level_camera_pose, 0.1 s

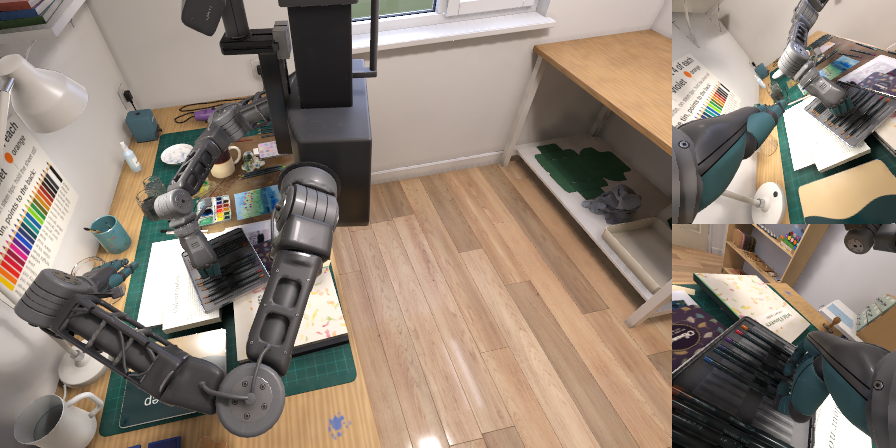R -382 862 604, 4 100 2, 51 0 -86, 5, tips 18 33 106, 18 62 108, 7 43 74, -10 41 66. L -490 687 404, 1 100 0, 34 0 -94, 30, tips 56 -104 74, 27 -143 97, 4 -154 102, -18 -145 98. Base. Camera 1678, -3 75 67, 100 5 0
R405715401504600502551500414005t500500500i500500500m500500500r500500500 L377672351501600500534500406030t500500500i500500500m500500500r500500500 B500500500

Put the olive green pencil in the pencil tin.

R406714415504600503548501412005i500499500 L378672351501600500534500406030m500500499
